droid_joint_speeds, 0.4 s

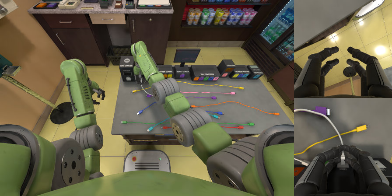R joints -23 54 17 26 137 125 68, 633 44 43, -6 0 -100, -3 100 0, 0, tips 18 -4 147, 18 5 147, -18 10 146, -18 -11 146. L joints 18 -23 90 50 106 165 57, 452 312 80, -2 -3 -100, -87 50 0, 21, tips 18 18 147, 18 -18 146, -18 -18 147, -18 18 147. Torso joints 640. Base. Head 0 58. Camera 104 1 660, 53 0 -85, 0 -100 0

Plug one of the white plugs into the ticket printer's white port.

[0.00, 0.01, 0.00, -0.01, 0.00, 0.01, -0.01, 0.85, 0.000, -0.115, 0.054, 0.000, 0.138, 0.084, 0.000, 0.126, 0.076, 0.000, -0.126, 0.078, 0.00, 0.01, -0.01, -0.01, 0.00, 0.00, 0.00, 0.83, 0.000, 0.000, 0.000, 0.000, 0.000, 0.000, 0.000, 0.000, 0.000, 0.000, 0.000, 0.000, 0.000, -0.002, 0.000, 0.000, 0.00, 0.00]
